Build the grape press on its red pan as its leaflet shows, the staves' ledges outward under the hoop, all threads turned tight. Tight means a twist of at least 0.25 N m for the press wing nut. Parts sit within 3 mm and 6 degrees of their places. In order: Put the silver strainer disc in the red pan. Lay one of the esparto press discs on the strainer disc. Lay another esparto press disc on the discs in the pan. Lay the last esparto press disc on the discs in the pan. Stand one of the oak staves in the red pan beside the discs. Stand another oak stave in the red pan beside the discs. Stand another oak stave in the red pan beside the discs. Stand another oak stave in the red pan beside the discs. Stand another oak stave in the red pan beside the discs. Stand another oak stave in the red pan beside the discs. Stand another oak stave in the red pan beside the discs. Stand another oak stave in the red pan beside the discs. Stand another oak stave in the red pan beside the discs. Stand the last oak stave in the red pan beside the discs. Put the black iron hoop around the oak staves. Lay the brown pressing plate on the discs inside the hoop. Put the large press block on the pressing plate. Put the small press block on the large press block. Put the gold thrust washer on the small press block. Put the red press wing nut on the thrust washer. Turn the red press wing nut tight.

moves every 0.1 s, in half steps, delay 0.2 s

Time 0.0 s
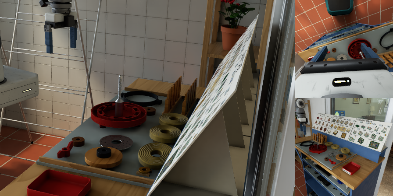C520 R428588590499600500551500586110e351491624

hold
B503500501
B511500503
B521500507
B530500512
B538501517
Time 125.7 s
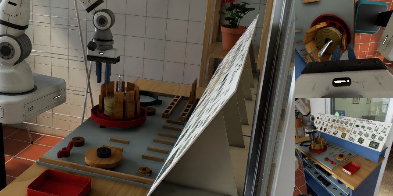C520 R465614601500600500404500529022e396492607

R586436545
R606462555
R615482559
R617500562
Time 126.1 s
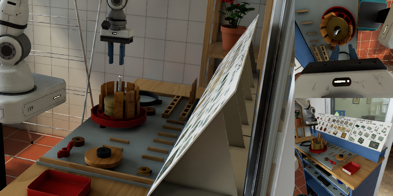C520 R481600609500600500404500529030e401493609

R617510562
R617518562
R617522562
R617524562
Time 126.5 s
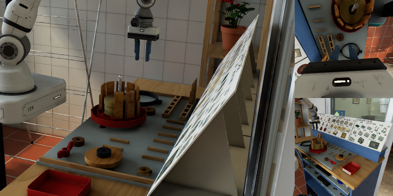C520 R505601622499600500404500529030e422501613

R617526562
R616526561
R616526561
R615532559
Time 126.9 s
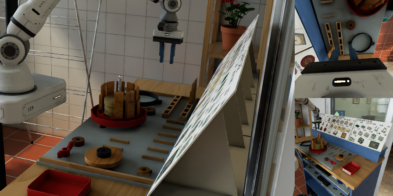C520 R529606635499600500404499529030e443515620

R609544558
R586556545
R561566531
R532558516
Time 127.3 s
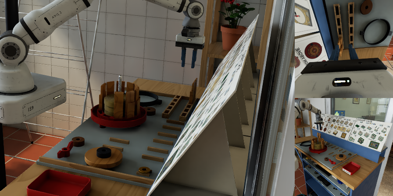C520 R551614646499600499404499529030e462537627

R515542506
R504522502
hold
hold
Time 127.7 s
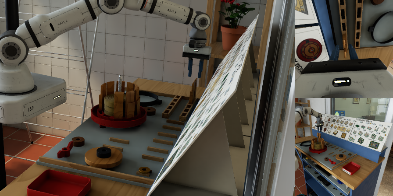C520 R555623648500600500404500529030e466546628

hold
hold
R500510497
R499522496
R498540497
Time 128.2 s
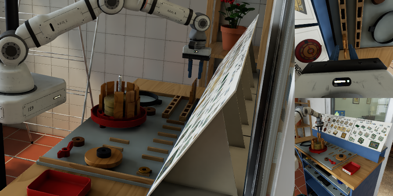C520 R555623648500600500404500529030e466546628

R499550498
R500546500
R500532500
R500514500
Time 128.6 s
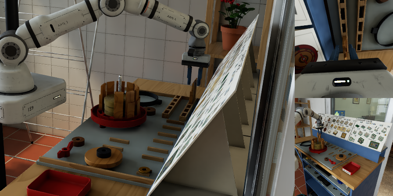C520 R555632648500600500404500529030e467548628

R498504501
R500500500
R500500500500500500470
hold
